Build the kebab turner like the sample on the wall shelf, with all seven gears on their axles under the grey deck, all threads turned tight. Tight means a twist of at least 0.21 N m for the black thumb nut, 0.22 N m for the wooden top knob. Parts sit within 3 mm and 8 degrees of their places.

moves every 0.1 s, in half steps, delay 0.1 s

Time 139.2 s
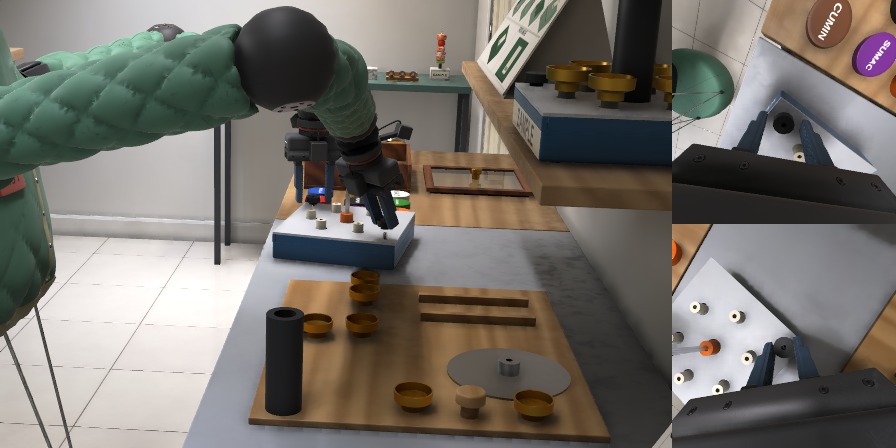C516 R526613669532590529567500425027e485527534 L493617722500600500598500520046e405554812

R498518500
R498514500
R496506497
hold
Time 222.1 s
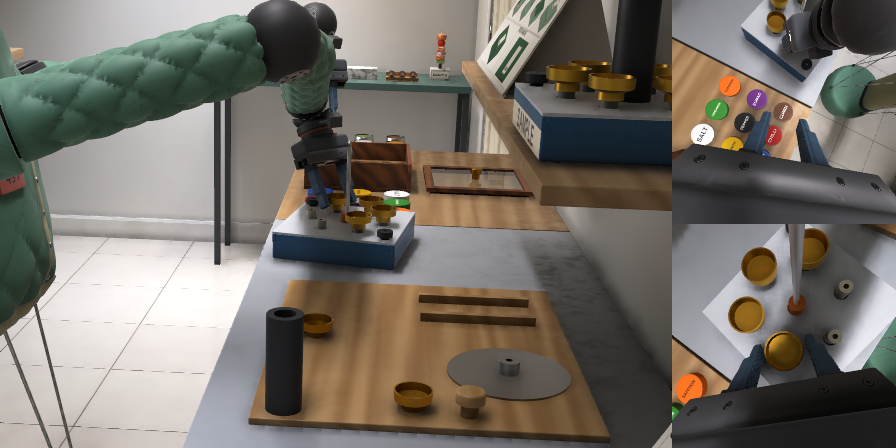C516 R505615711532587464426500433058e479528609 L496585763509588453402499481037e373570818

R482456513502500500500
R473444504504496503500
R470446483505494505500
R470454447507492507500
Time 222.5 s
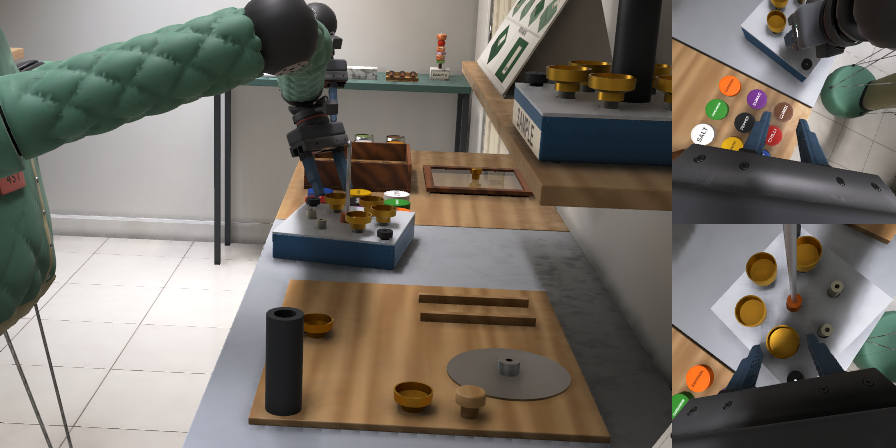C516 R502607712532588466427500432062e479523606 L496585763509588453402499481037e373570818

R471464414509490510500
R475478395509488510500
R477488391509490510500
R482496388507492509500
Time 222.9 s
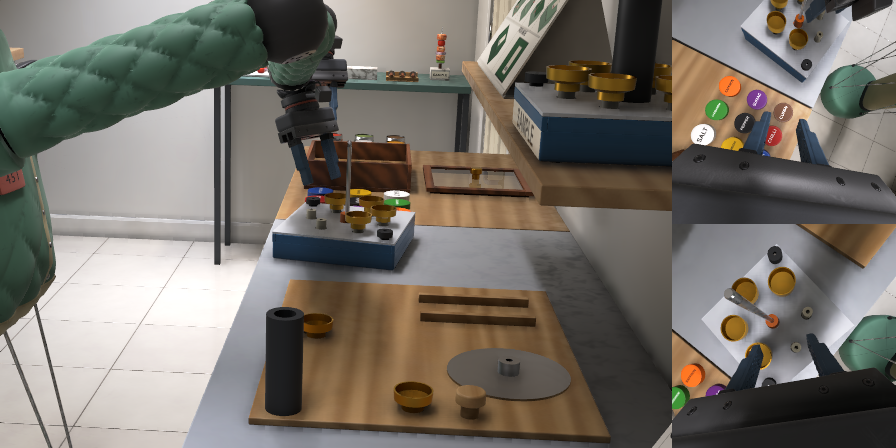C516 R496601694529592474432500426062e483519582 L496585763509588453402499481037e373570818

R486500390505492509500
R490502389505492509500e508506388
R494504386507492509500
R497504384507492509500
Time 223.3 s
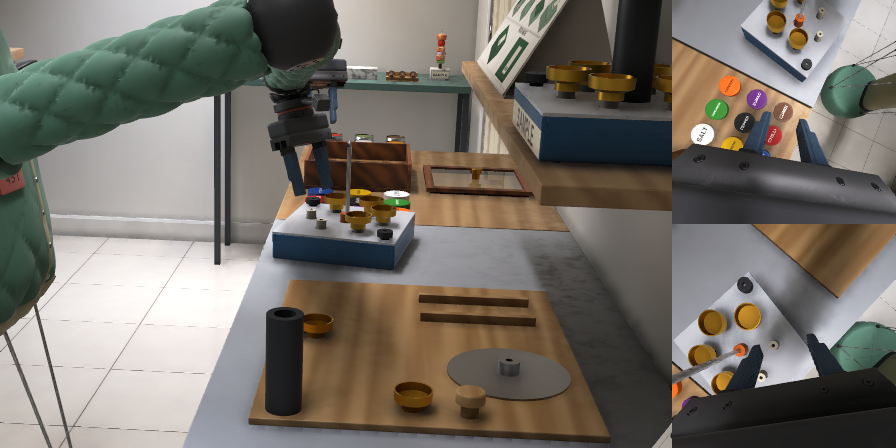C516 R494601672525595480437500422062e485518556 L496585763509588453402499481037e373570818

R500506387507494509500
R502506389505494509500
R502508387505492509500e485524384
R502510391505492509500e478524387
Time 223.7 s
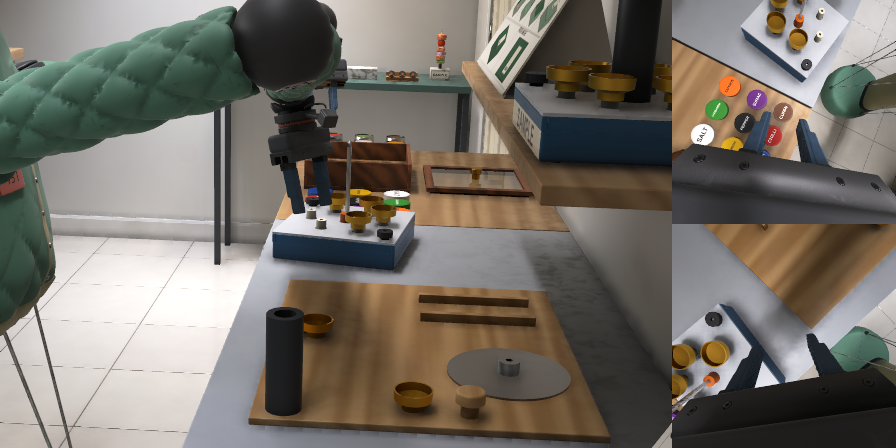C516 R494603648520597485441500419062e482523529 L496585763509588453402499481037e373570818

R502510389505494509500e472526386
R504510387505494509500
R504508387505494509500
R505512385507492509500
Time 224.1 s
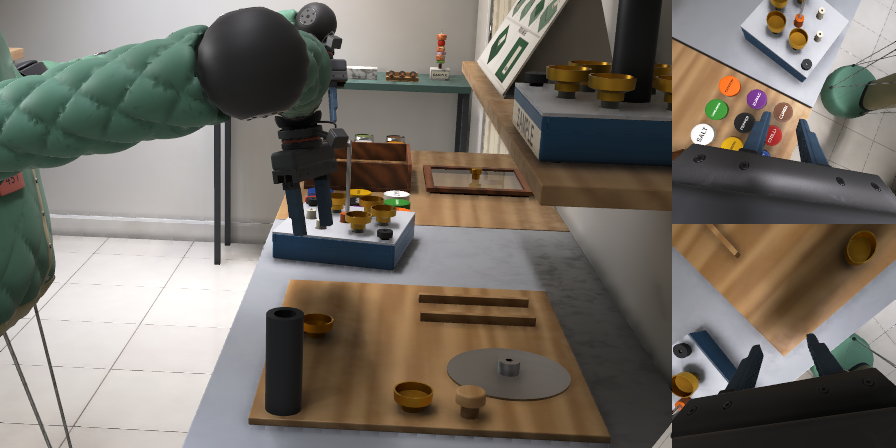C516 R495605625515598490446500416062e474528504 L496585763509588453402499481037e373570818

R504514387507492509500e449536390
R504516387505492509500e445534400
R504518391505492509500e444536408
R503526393504492511500e444544412
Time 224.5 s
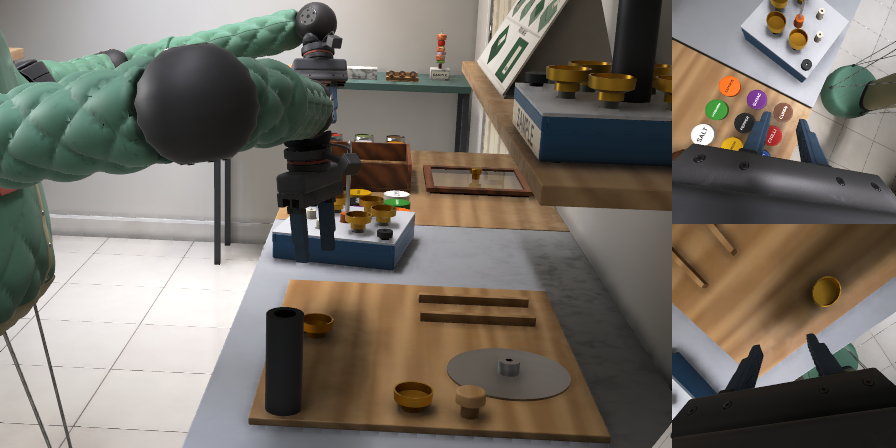C516 R497609602509599495451500413062e462535480 L496585763509588453402499481037e372570818

R504534401504492511500e447542425
R500540425504492511500
R499536455505494509500
R499520480
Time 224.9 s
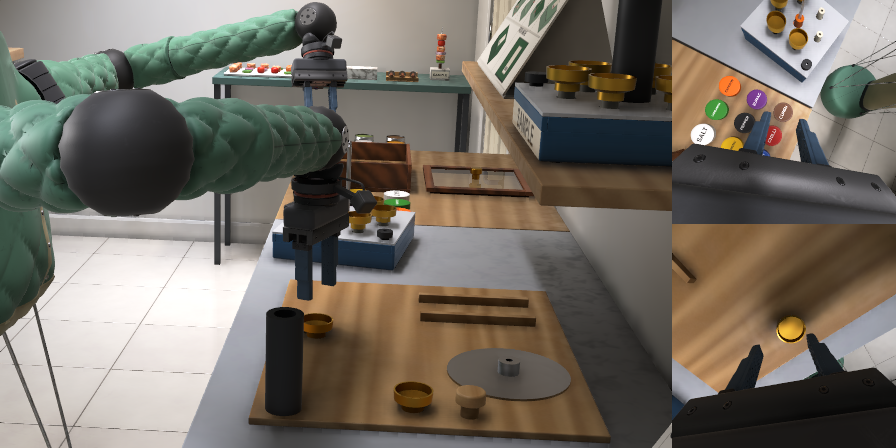C516 R497616584501600499456500410062e452543467 L496585763509588453402499480037e372570818

hold
hold
hold
R498510498
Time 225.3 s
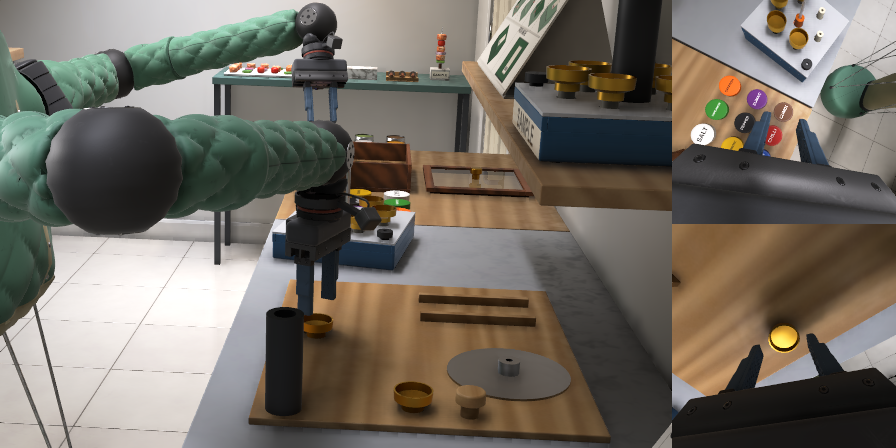C516 R498618583500600500456500410062e451544466 L496585763509588453402499481037e373570818

R498524498
R498532498
R498530498
R496530499
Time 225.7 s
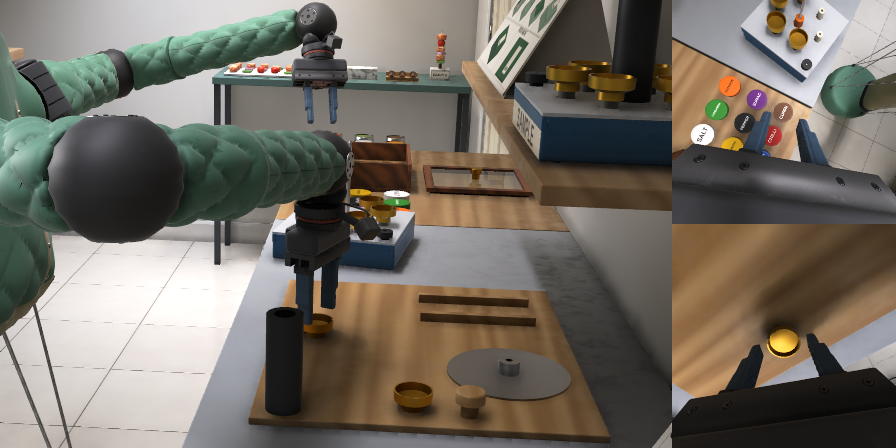C516 R498623582500600500456500410062e452547466 L496585763509588453402499481037e373570818

R496526499
R498514500
hold
hold
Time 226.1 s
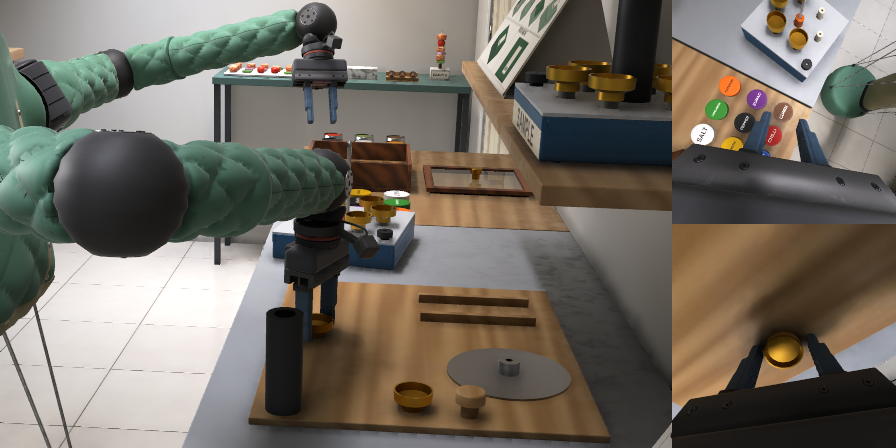C516 R497628583500600500456500410062e453549467 L496585763509588453402499481037e372570818

hold
R498498498500500500474
hold
hold
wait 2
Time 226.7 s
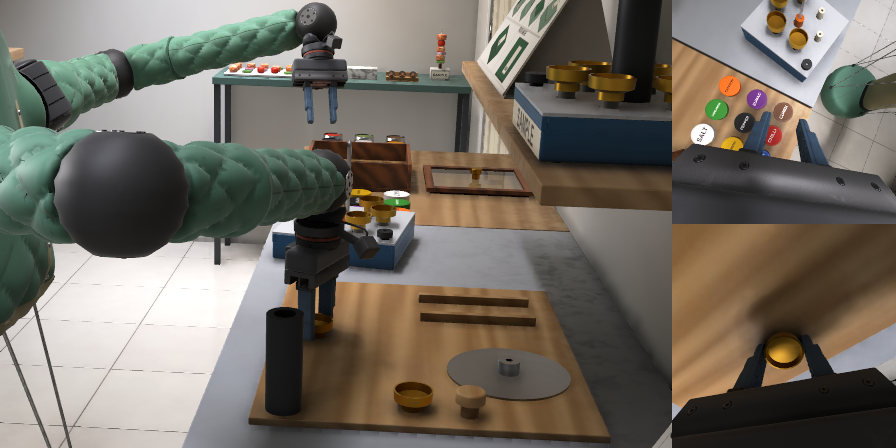C516 R497628583500600500456500410047e453549467 L496585763509588453402499481037e373570818

hold
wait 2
R497476504500498498500e505484507
R496454513500494498500
R495440542500492500500
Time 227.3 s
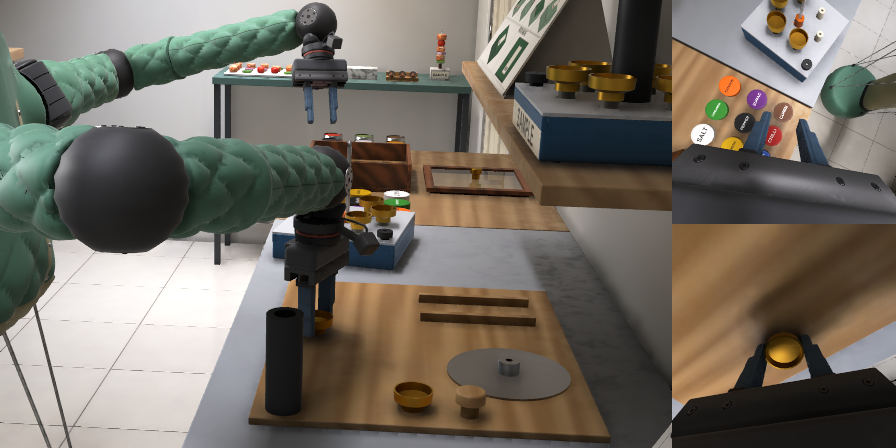C516 R497624584501600500458500409047e453546467 L496585763509588453402499481037e372570818

R493442570500490500500
R491452592498488498500e562472579
R491464602500488498500e564470590
R491472606500490500500
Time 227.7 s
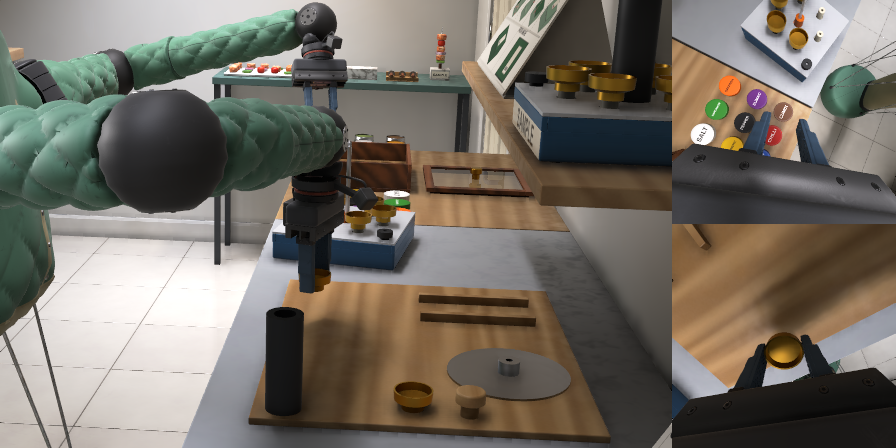C516 R496614602501600499465500406047e464540481 L496585763509588453402499481037e373570818

R488476608500490500500
R489480606500490498500
R489482608502490498500e556490606
R489482608502490498500e550488605
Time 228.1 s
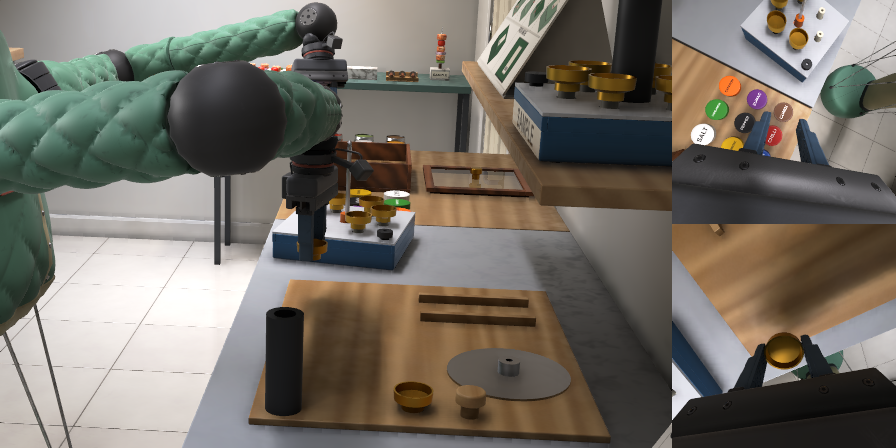C516 R494610625502600499472499404047e475536501 L496585763509588453402499481037e373570818

R489482608500490498500e547490611
R490484608500490498500e543496610
R491484606500490498500e537496609
R491484606502492500500e533500611
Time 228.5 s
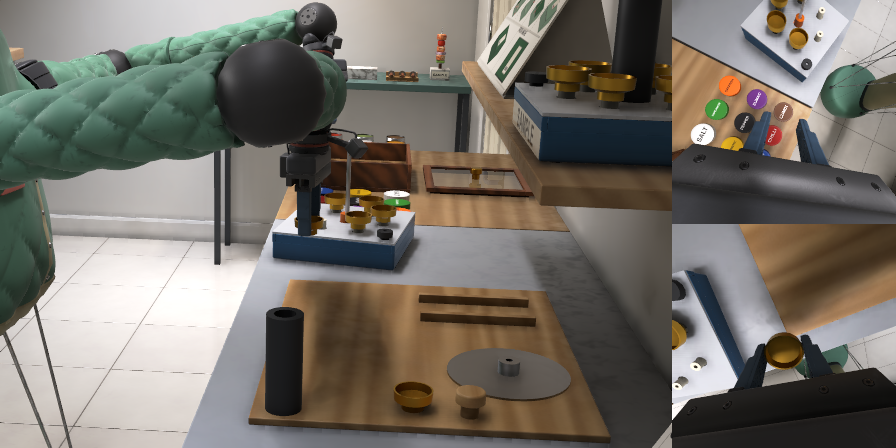C516 R493608647502600499479499402047e484533523 L496585763509588453402499481037e373570818

R490484610502492500500e530504616
R492486608500490498500e524502615
R495488607500490498500e518504610
R496490609502492500500e516510614
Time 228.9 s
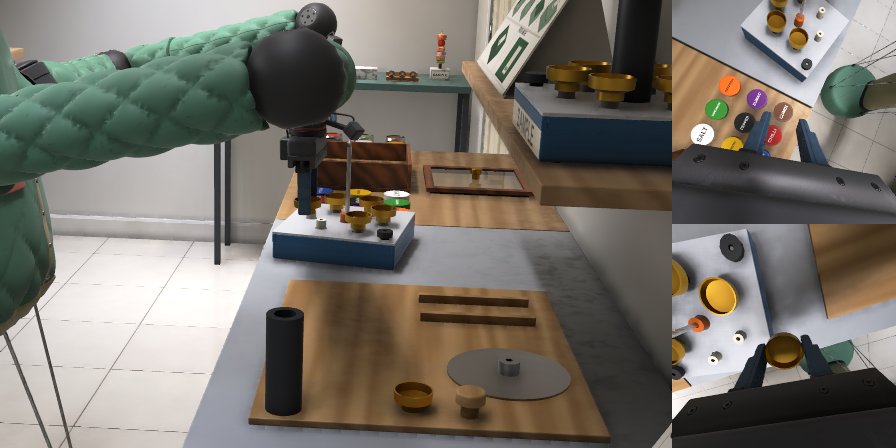C516 R491605671503600499486499401047e488532546 L496585763509588453402499481037e373570818

R499496607502492500500
R501504604502492500500
R504512600502490502500
R504522574502492502500
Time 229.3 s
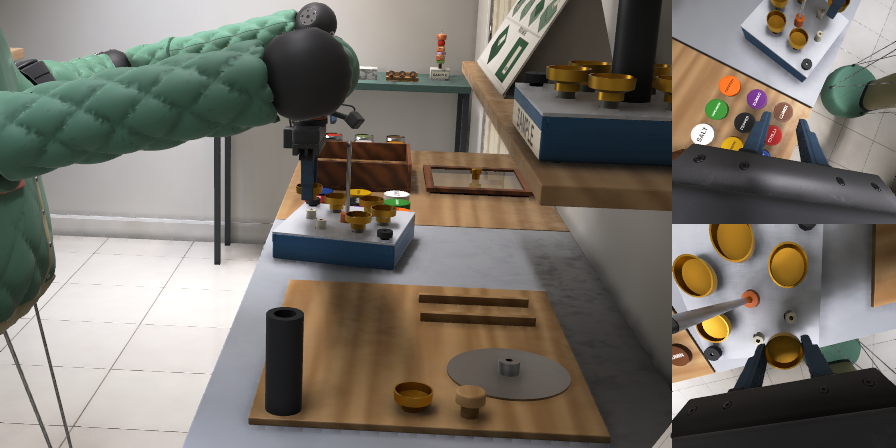C516 R492606694501600500492500400047e490535568 L496585763509588453402499481037e373570818

R503528543
R499518516500498500500
R498506502500498500500
R498496498
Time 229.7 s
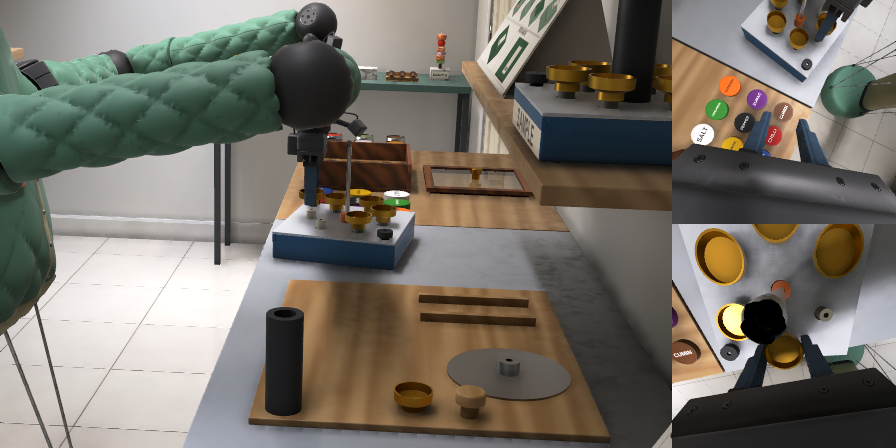C516 R492611700500600500494500400047e490539574 L496585763509588453402499481037e373570818

hold
hold
hold
R498502498
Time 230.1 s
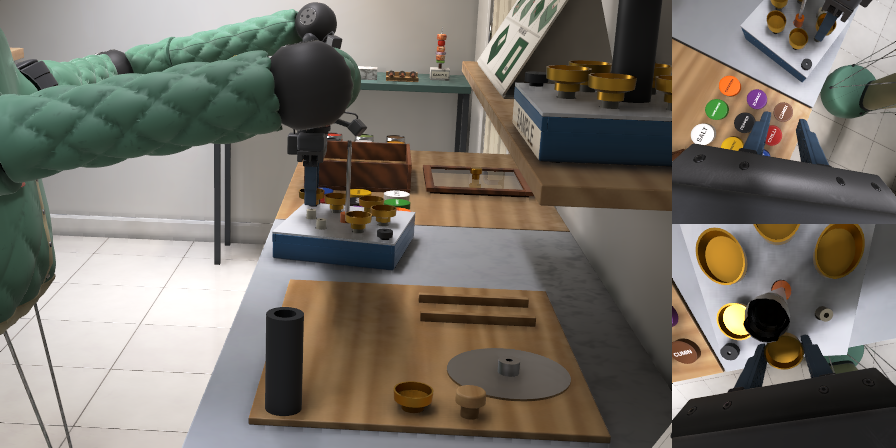C516 R493611700500600500495500400047e490539574 L496585763509588453402499480037e373570818

R497508495
R497512495
R498512498
R498514500
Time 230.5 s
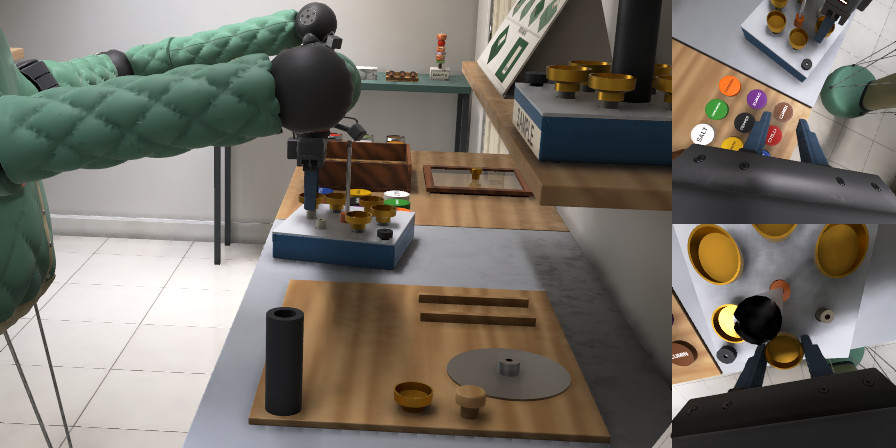C516 R492613699500600500495500400047e491540574 L496585763509588453402499481037e373570818

R498514500
R498508498
hold
hold
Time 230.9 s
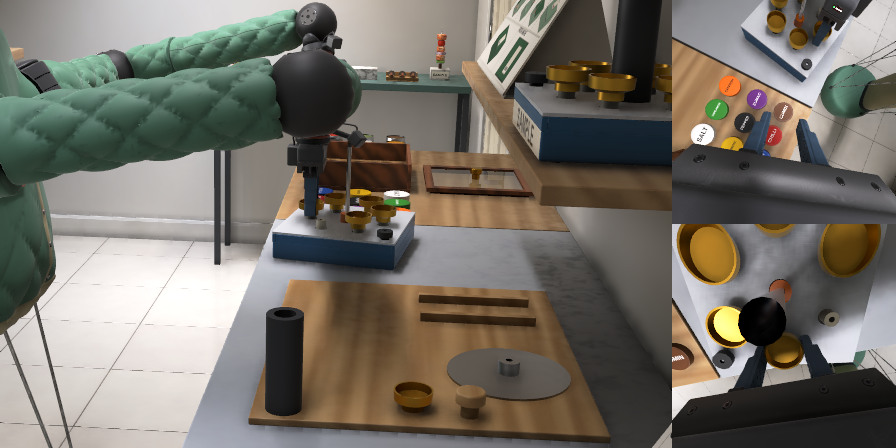C516 R493616700500600500495500400047e491542574 L496585763509588453402499481037e373570818

R496498497500500500511
hold
hold
hold
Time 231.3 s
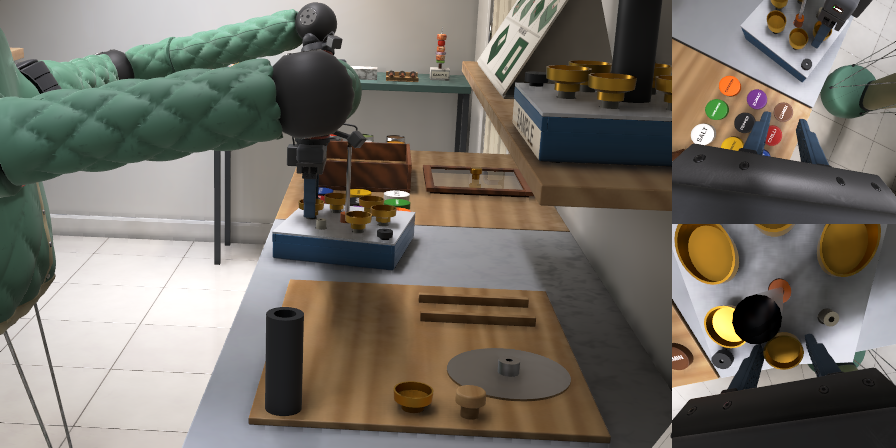C516 R492616699500600500495500400058e491542574 L496585763509588453402499481037e373570818

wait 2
R498474498500500500504
R499450496e495480505
R499438480500496498500e494468489
R499442455501492496500
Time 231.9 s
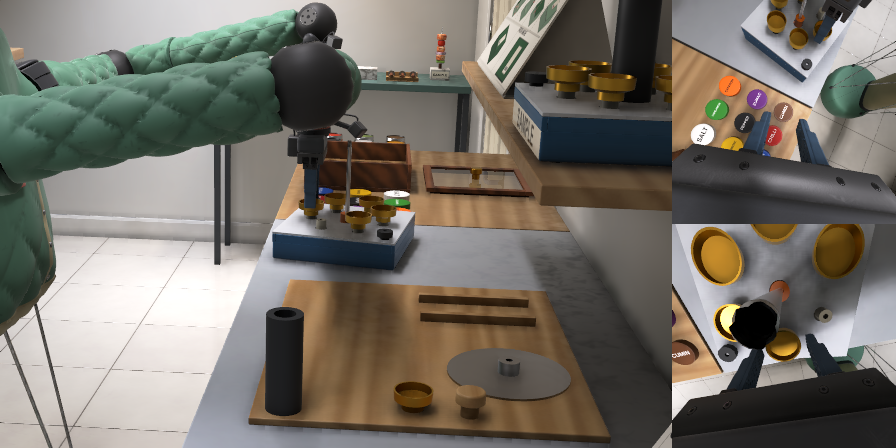C516 R493608698501600500496500400062e490537572 L496585763509588453402499481037e373570818

R502456423501490494500
R505470397501490496500
R508482386500490498500
R511490384498492498500
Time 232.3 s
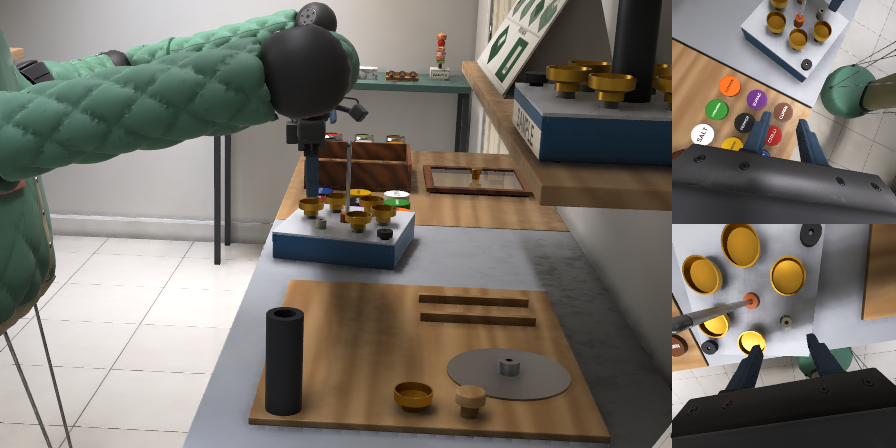C516 R494602679504600501503501400062e489533553 L496585763509588453402499481037e373570818

R512496387498492498500e489504403
R514498387500492500500e486508402
R519500386500494500500e482512400
R521502386500494500500e479516403
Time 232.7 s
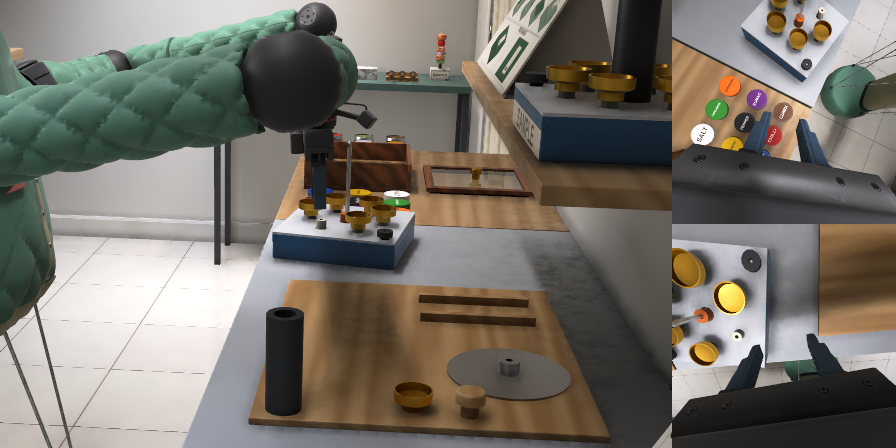C516 R497601656505600501508501400062e485533529 L496585763509588453402499480037e373570818

R523504384498494500500e475518405
R523504384498494502500e471518406
R523506386500494502500e468522410
R525504386500494502500e464520409
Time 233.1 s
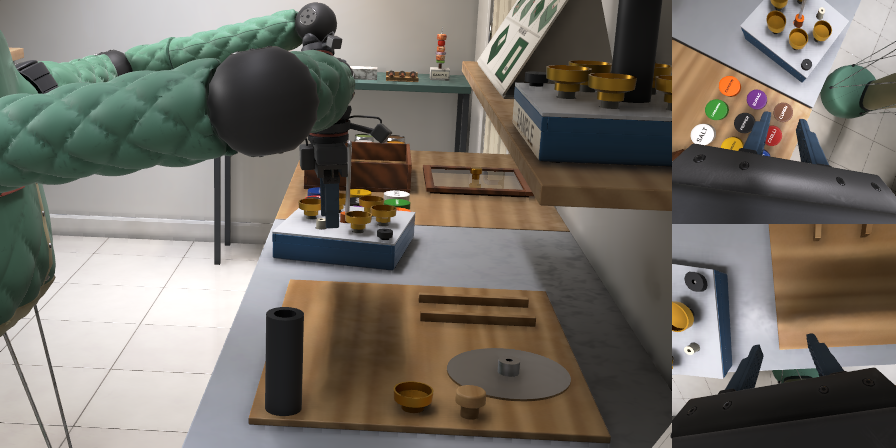C516 R503603632504600501513500401062e478536507 L496585763509588453402499481037e373570818

R522504388500494502500e461520415
R524504388500494500500e457520416
R524504388500494500500e456520422
R525504386498494502500e454520424
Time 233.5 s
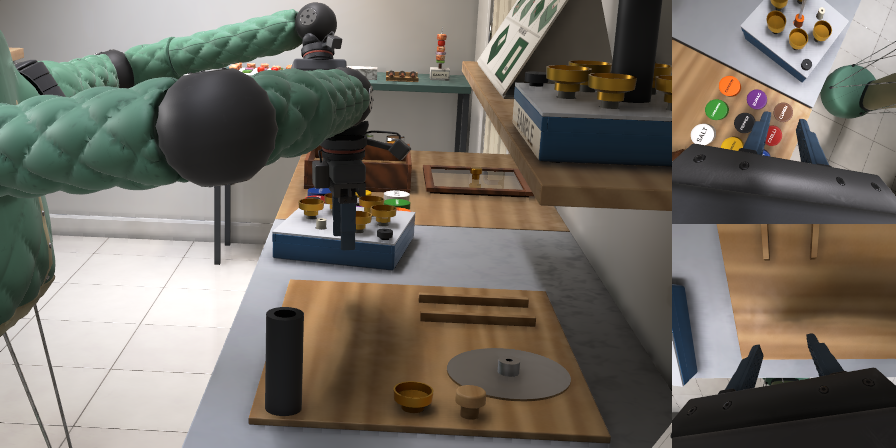C516 R508604608504600501517501402062e468539487 L496585763509588453402499481037e372570818

R524504388498494502500e453518429
R527506387
R527504387500496500500
R525506385500494500500
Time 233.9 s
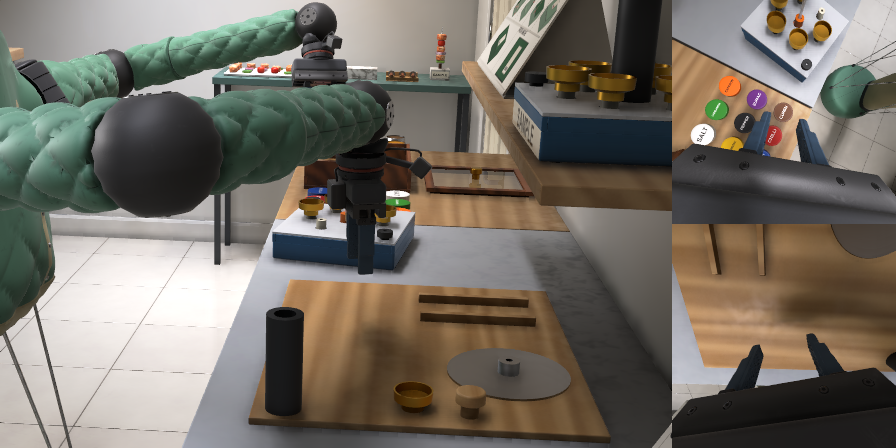C516 R514606585502600501521500402062e456543471 L496585763509588453402499481037e372570818

R525506385500494500500e448516445
R524506390498494502500
R524508390498494502500
R525512386500494502500
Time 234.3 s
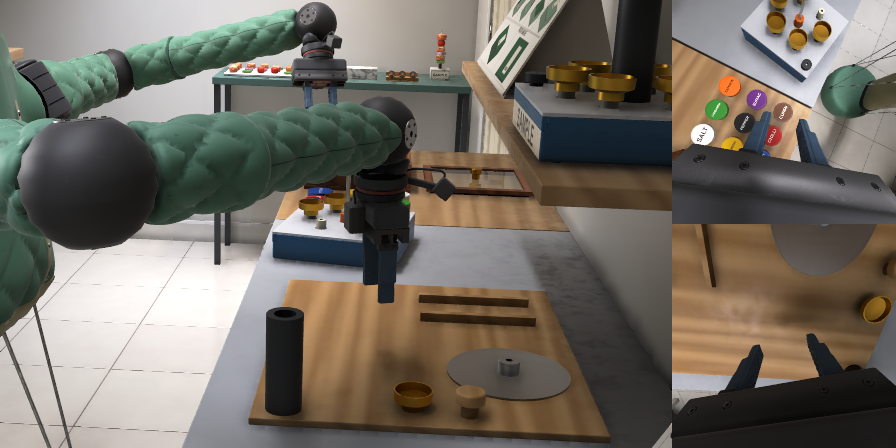C516 R519608562502600500525500403062e444547459 L496585763509588453402499481037e372570818

R525514386500494500500e455518462
R524516388500494500500e459516467
R524520392498494500500e464518472
R522526400498494502500e471520477
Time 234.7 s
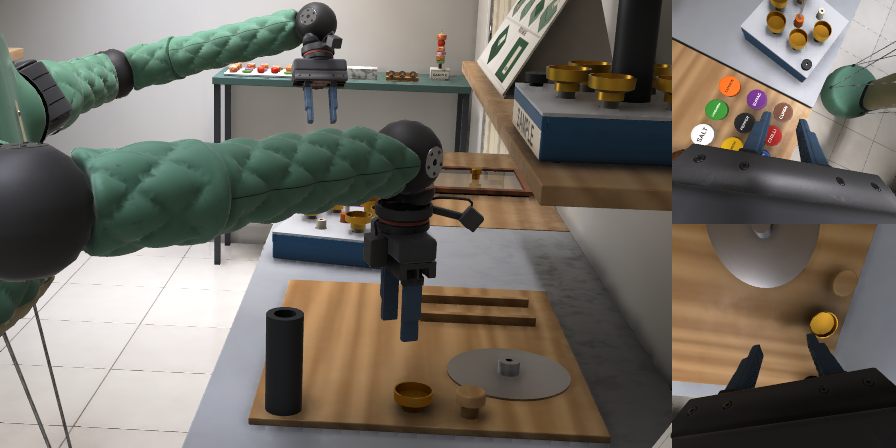C516 R525612538501600501530500405062e433551450 L496585763509588453402499481037e372570818

R519532422498494502500e482520485
R510532449500494500500e491514492
R504522474e502512500
hold
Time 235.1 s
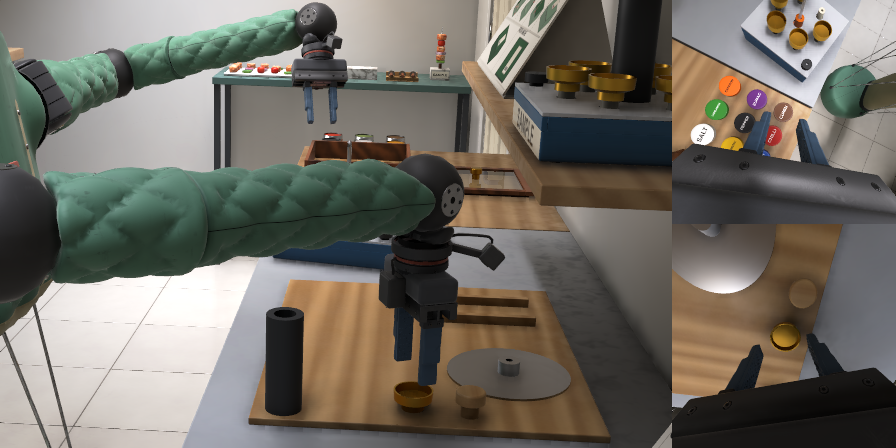C516 R528618526500600500533500406062e429554447 L496585763509588453402499481037e372570818

hold
hold
R496510497
R496522497
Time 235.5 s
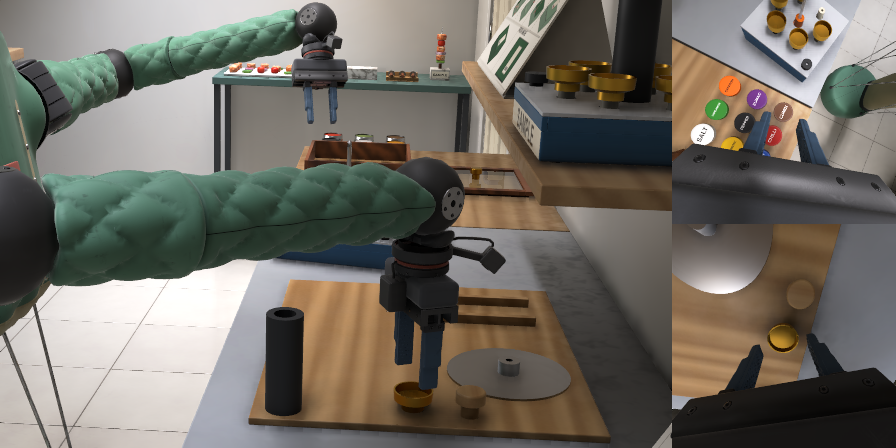C516 R528619526500600500533500406062e429554447 L496585763509588453402499481037e372570818

R496530497
R498530500
R498530500
R498526500
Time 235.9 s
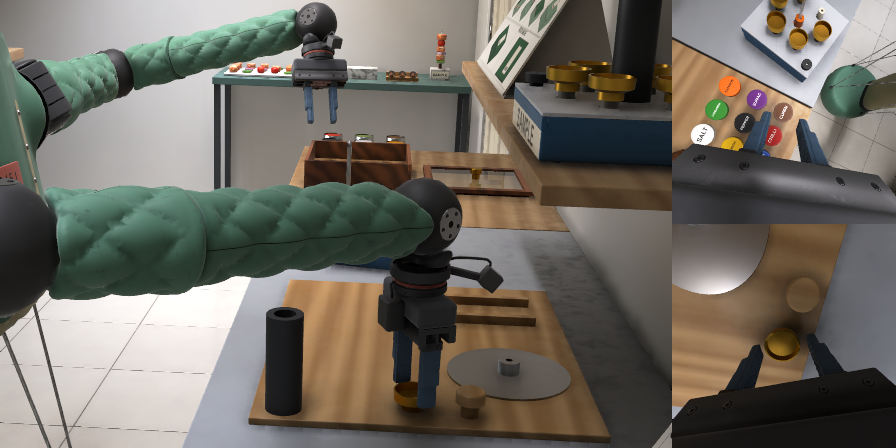C516 R528626527500600500533500406062e430557447 L496585763509588453402499481037e372570818

R498514498
hold
hold
hold
R498498500500502500474
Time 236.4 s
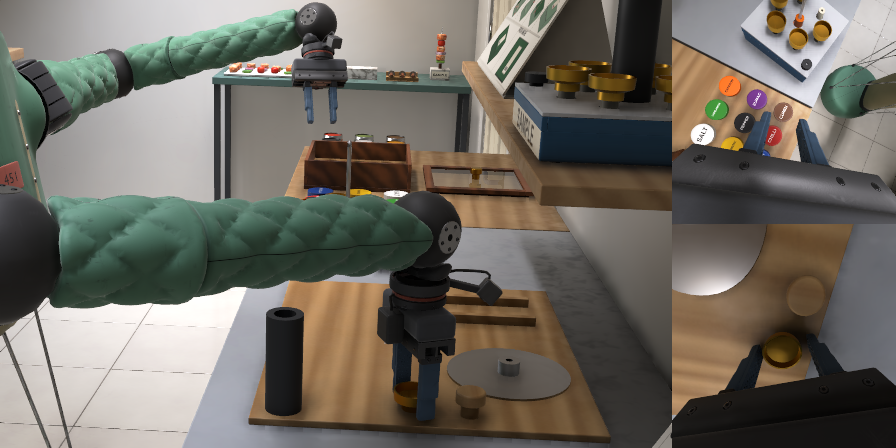C516 R528628526500600500533500406062e430558447 L496585763509588453402499481037e372570818

hold
R498498498500500500500
R498498498
hold
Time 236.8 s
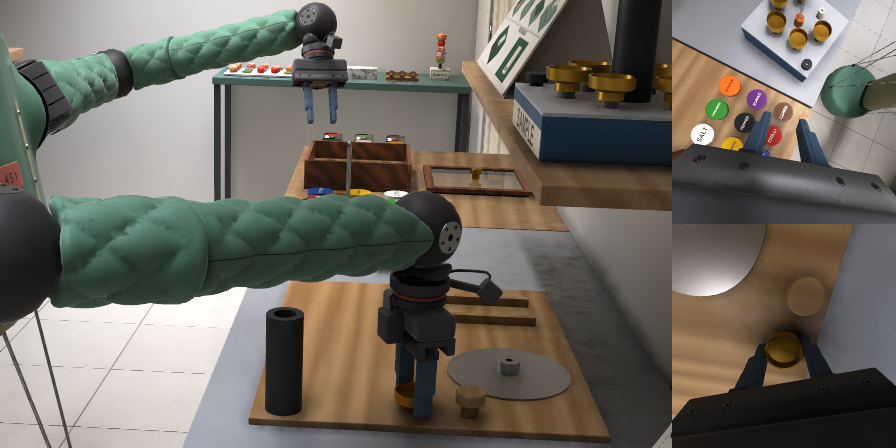C516 R528628526500600500533500406046e430558447 L496585763509588453402499481037e372570818

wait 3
R497476506500498500500
R493454517500496500500
R488442547500492500500e525476518
R481448578500490500500e542470531
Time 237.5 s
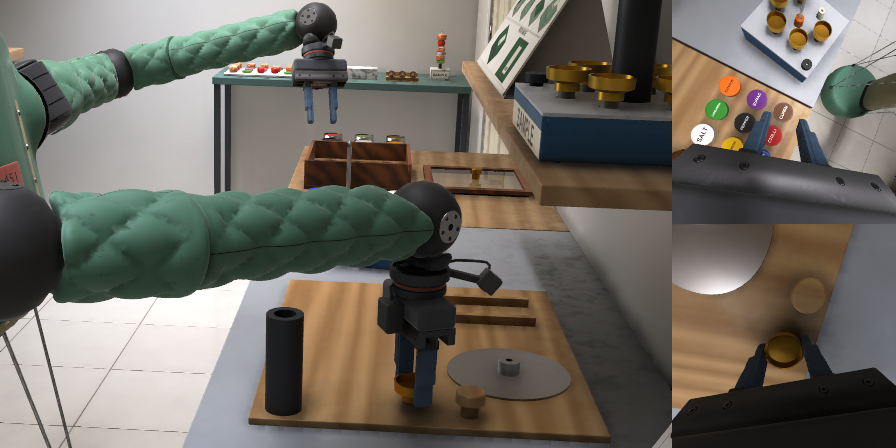C516 R527622529500600500535500406046e431555448 L496585763509588453402499481037e372570818

R479456602500488500500
R478466608500488500500
R476476608500490500500
R475482605502490500500e561488550
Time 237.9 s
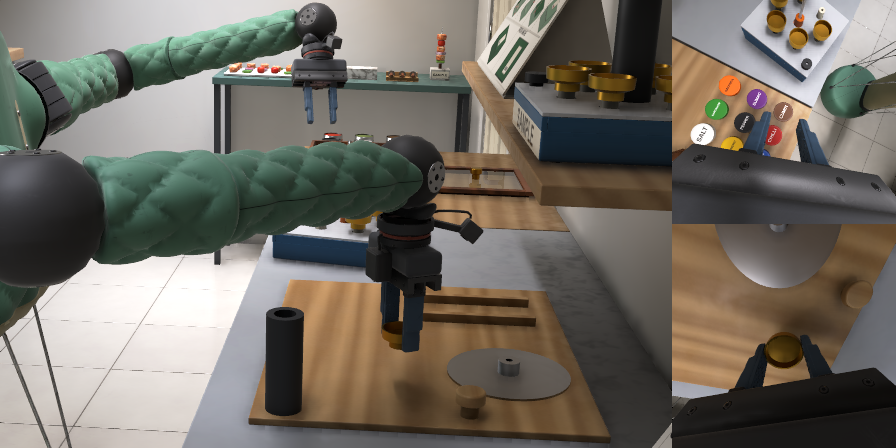C516 R523614550500600499542499409046e441551456 L496585763509588453402499481037e373570818

R474482609502490500500e564484557
R476482610500490500500e567484564
R476484612500490500500e568490568
R476484610502492500500e565486571
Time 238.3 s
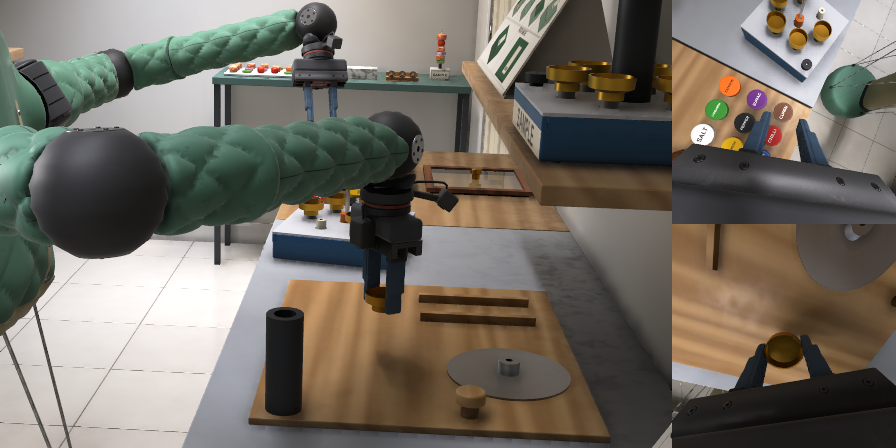C516 R518611574500600499549499413046e454547468 L496585763509588453402499481037e372570818

R474486611502492500500
R474486611500490500500
R476488610500490500500
R476486608502490500500e559490587
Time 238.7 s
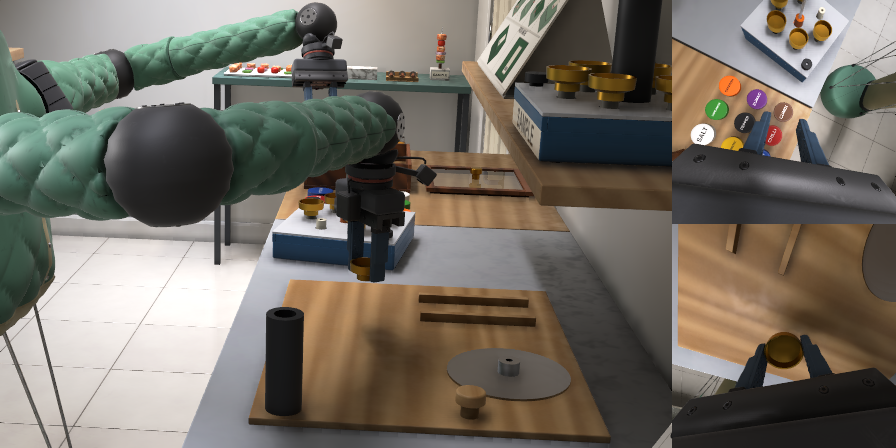C516 R514609597500600499555499416046e466544483 L496585763509588453402499481037e373570818

R476486610502490500500e556486590
R476486610500490498500
R476488608500492498500
R476488612502492500500
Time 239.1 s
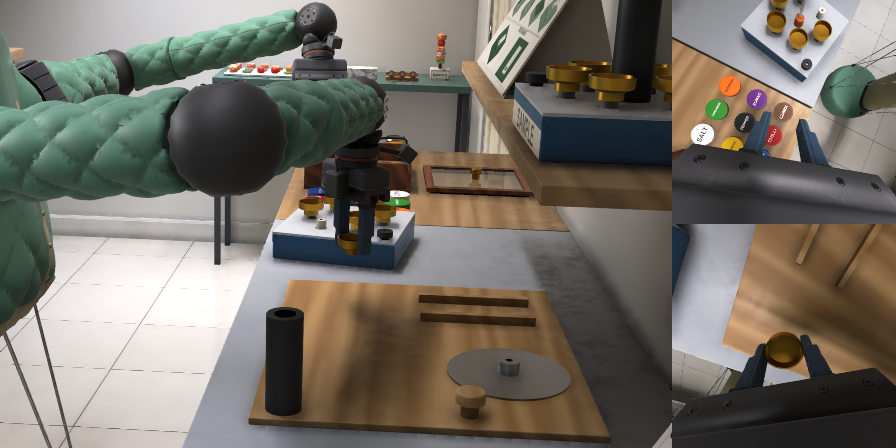C516 R509607621500600499560499420046e477541502 L496585763509588453402499481037e372570818

R476488610502490500500e546498605
R476488610500490500500e541492608
R476490608500490498500e537494611
R476492610502490500500e533502611
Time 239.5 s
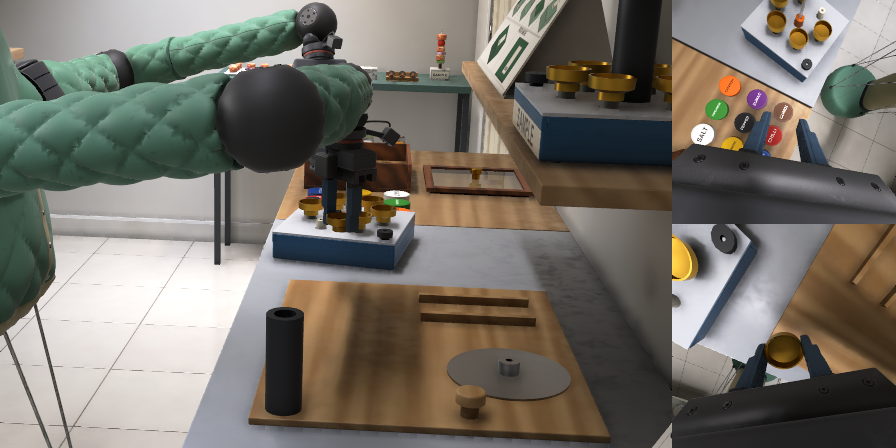C516 R504605645500600499565499424046e485539523 L496585763509588453402499481037e373570818

R476494610502490500500e529506610
R476498612502490500500e525508618
R478506610500488498500
R479514602500488498500
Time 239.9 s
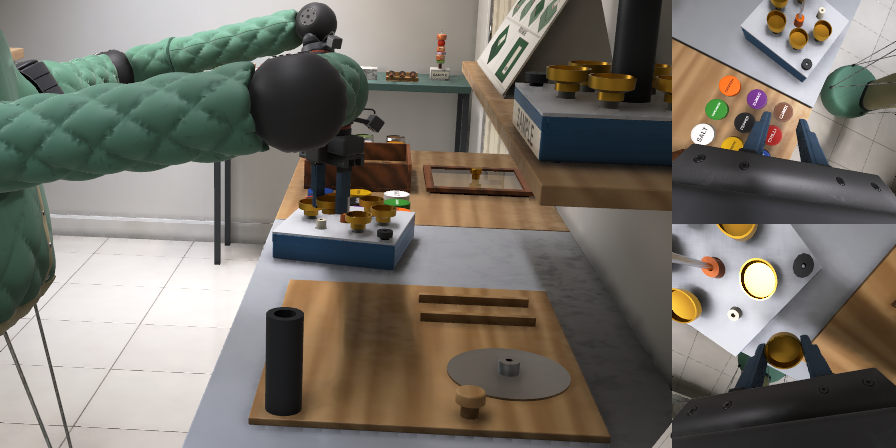C516 R500605668500600500571500429046e490539545 L496585763509588453402499481037e373570818

R483522578502490498500
R490526549502492500500
R495518519
R497504504
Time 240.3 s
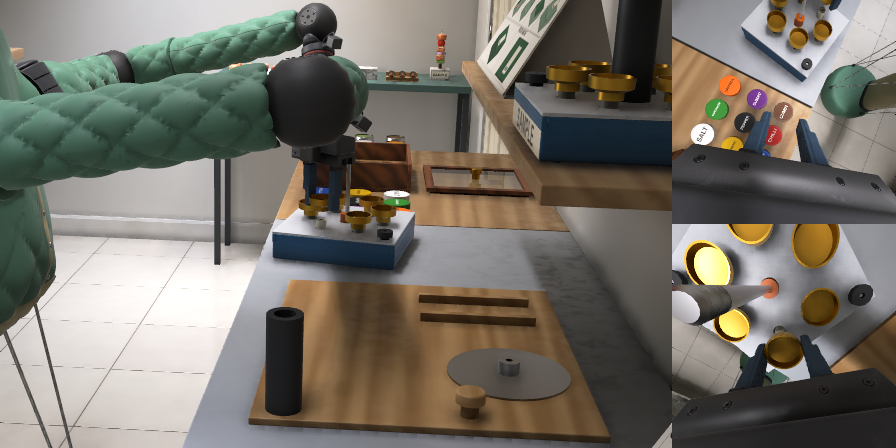C516 R497610683500600500576500435046e491543557 L496585763509588453402499481037e373570818

hold
hold
R498502500500500498500
R498508498
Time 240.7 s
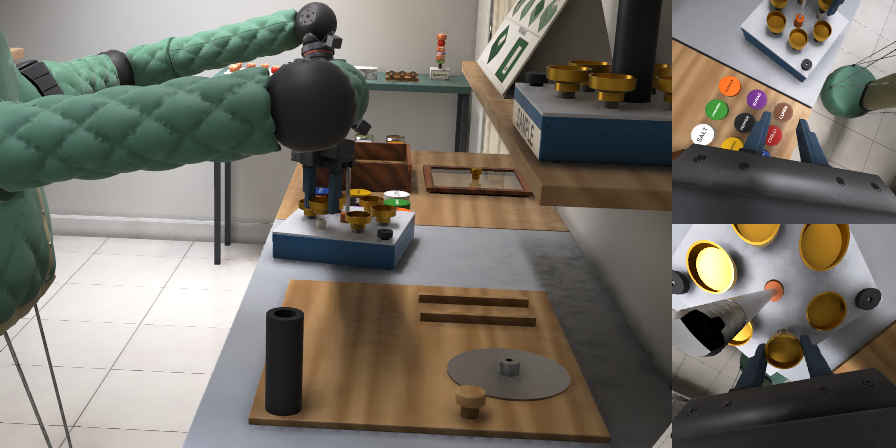C516 R497610683500600500576500435046e491543557 L496585763509588453402499481037e373570818

R498512498
R498512498
R498514498
R498514498
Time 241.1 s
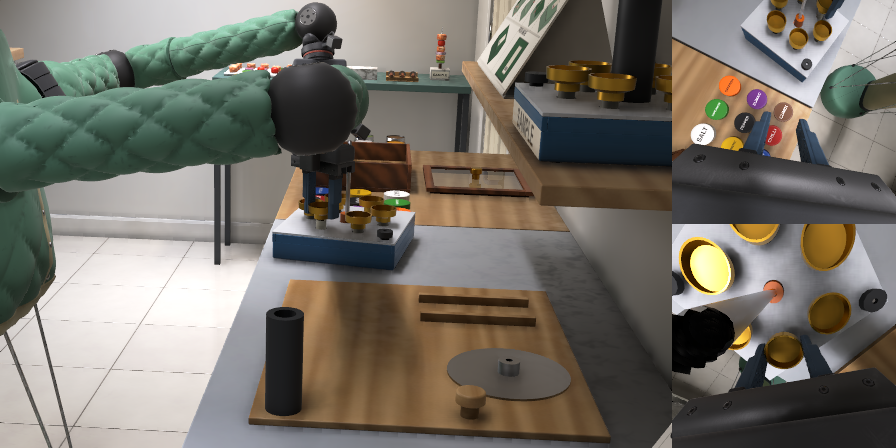C516 R497614683500600500576500435046e492544557 L496585763509588453402499480037e373570818

R498510498
hold
hold
R496498497500500500512
hold
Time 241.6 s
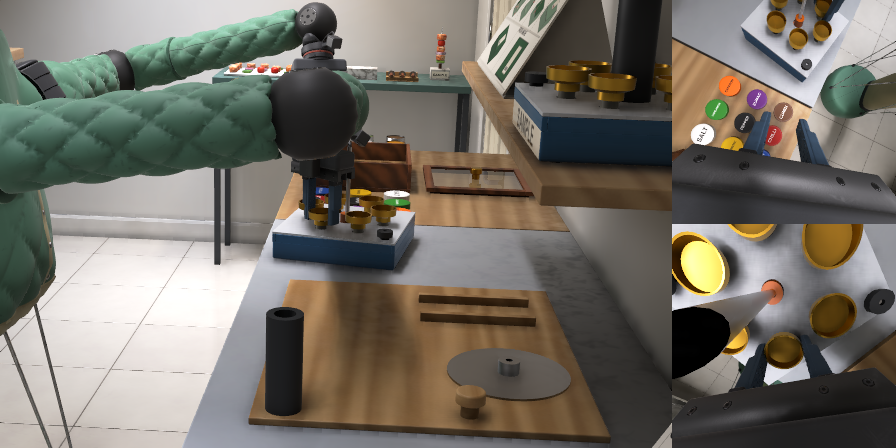C516 R497615683501600500576500435046e492545557 L496585763509588453402499481037e373570818

hold
hold
hold
hold
R498474498500500500506
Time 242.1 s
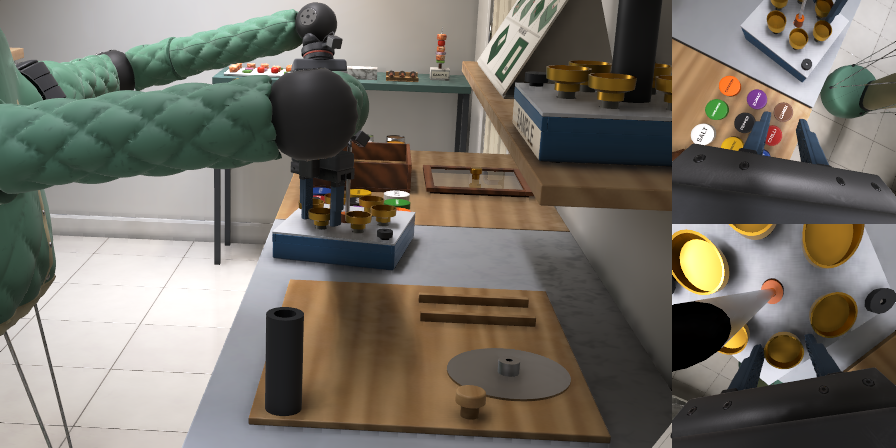C516 R497616683500600500576500435058e492545557 L496585763509588453402499481037e373570818

R499450496
R497436481500502498500e494468489
R494436461502506500500e493470470
R495444430500508500500e491476444
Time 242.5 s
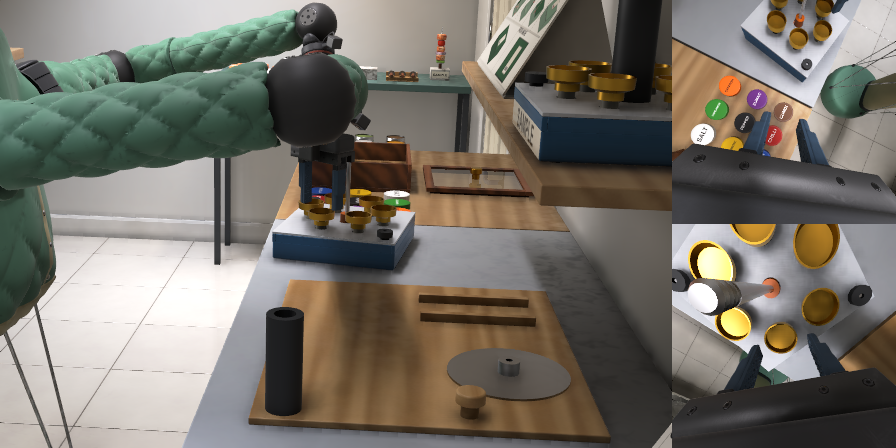C516 R497605680501600500574500433064e490539553 L496585763509588453402499481037e373570818

R495456404500508500500e487482419
R493468392500508500500
R492474389500508500500
R491478391500508500500
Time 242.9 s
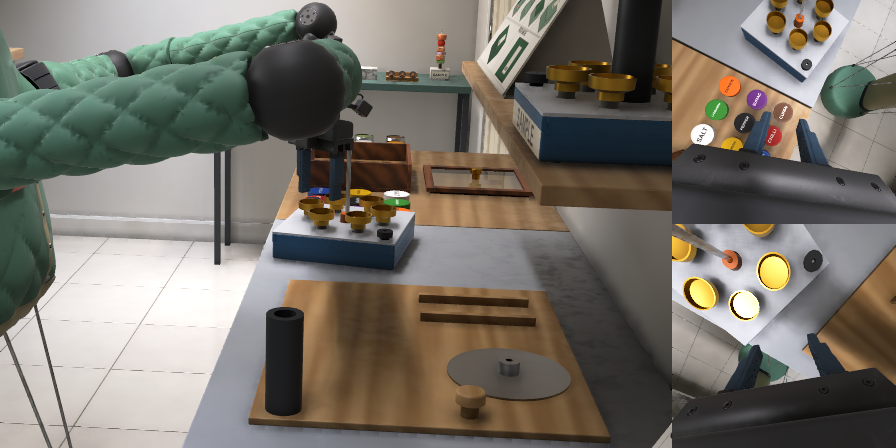C516 R496598659501600501570500429064e486535532 L496585763509588453402499481037e373570818

R492482389500508502500e473500404
R492484389500506502500e468498408
R492486387498506500500e463500403
R492488389498506500500e461504406
